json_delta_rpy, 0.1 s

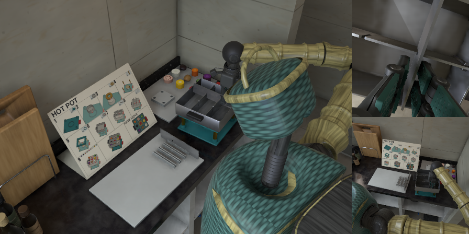R 543 -396 158, 0 0 -100, 29 -96 0, 15. Base. Camera -230 523 1121, 58 -47 -67, -64 -77 -1

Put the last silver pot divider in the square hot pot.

{"arm": {"position": {"x": 0.3, "y": -0.6, "z": 10.5}}}
